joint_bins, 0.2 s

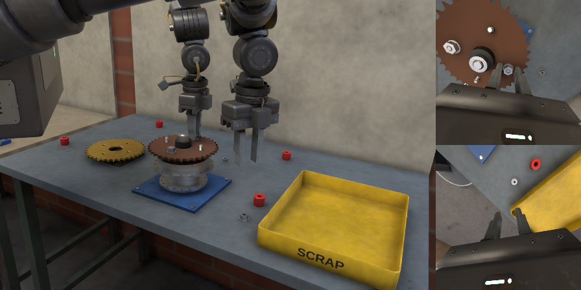R joints 108 22 -113 106 -70 12 67, 508 -168 182, 0 0 -100, 97 26 0, 30. L joints 111 9 -126 113 -53 8 -25, 459 106 142, 0 0 -100, 56 83 0, 26. Torso joints 755. Base. Camera 246 -795 471, 28 89 -36, 96 -29 3

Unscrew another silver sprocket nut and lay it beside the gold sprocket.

128 128 128 128 128 128 128 70 131 125 122 128 135 129 39 60 128 128 128 128
